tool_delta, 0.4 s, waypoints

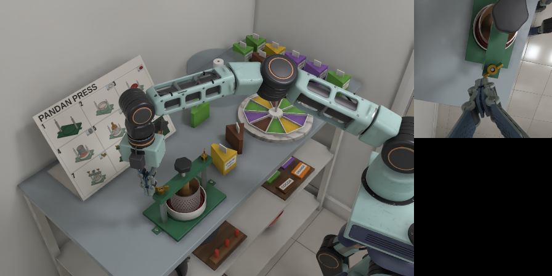R -154 911 756, 1 100 -1, 97 -1 -26, 0. Base. Camera 1941, 0 69 72, 100 0 0

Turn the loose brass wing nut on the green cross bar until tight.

R545505500501500497501 B500500500
